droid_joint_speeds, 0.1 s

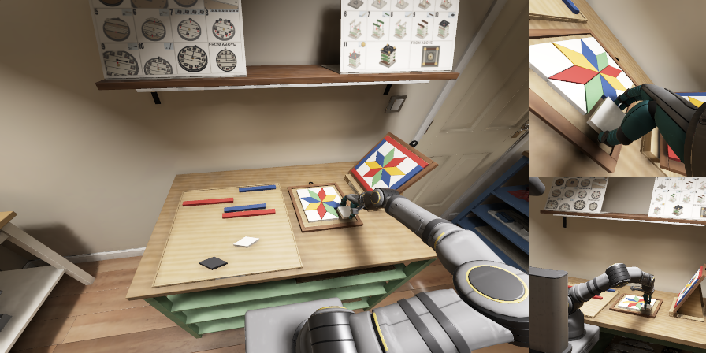R joints 97 54 74 103 -50 32 -10, 465 -264 49, 0 0 -100, 100 0 0, 51, tips 13 7 104, 20 71 106, 6 71 105. Torso joints 513. Base. Camera 24 147 646, 76 -10 -64, -12 -99 0

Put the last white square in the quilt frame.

[0.00, -0.02, -0.02, 0.04, -0.01, -0.04, 0.03, 0.54, 0.000, 0.000, 0.000, 0.000, 0.000, 0.000, 0.000, 0.000, 0.000, 0.000, 0.000, 0.000, 0.00]
